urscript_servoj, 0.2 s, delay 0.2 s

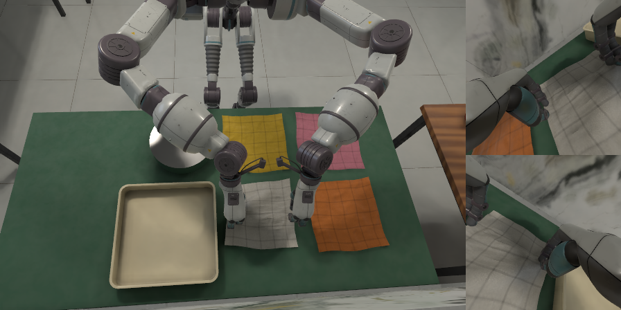R joints 137 26 -110 82 68 -59 69, 939 -51 851, -2 1 -100, 100 -6 -2, 0, tips 20 58 150, 29 68 153, 6 67 151. L joints -39 146 63 83 75 -50 56, 941 157 850, -3 0 -100, -100 5 3, 6, tips 20 -45 152, 30 -72 155, 6 -70 154. Torso joints 291. Base. Camera 1177 -127 1850, -42 8 -90, 6 100 5
servoj([2.3857, 0.4497, -1.9243, 1.4243, 1.1927, -1.0301, 1.2120]) # right
rq_move(255) # right
set_thumb([0.020, 0.058, 0.150]) # right
set_index([0.029, 0.068, 0.153]) # right
set_middle([0.006, 0.067, 0.151]) # right
servoj([-0.6860, 2.5475, 1.0994, 1.4499, 1.3108, -0.8705, 0.9767]) # left
rq_move(242) # left
set_thumb([0.020, -0.045, 0.152]) # left
set_index([0.030, -0.072, 0.155]) # left
set_middle([0.006, -0.070, 0.154]) # left
set_torso([0.291])
set_base([0.000, 0.000, 0.0000])

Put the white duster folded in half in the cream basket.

set_thumb([0.025, 0.076, 0.141]) # right
set_index([0.029, 0.052, 0.146]) # right
set_middle([0.007, 0.065, 0.151]) # right
servoj([-0.6859, 2.5519, 1.0987, 1.4553, 1.3122, -0.8771, 0.9942]) # left
rq_move(218) # left
set_thumb([0.021, -0.039, 0.153]) # left
set_index([0.030, -0.077, 0.155]) # left
set_middle([0.006, -0.077, 0.155]) # left
set_base([0.000, 0.000, 0.0001])
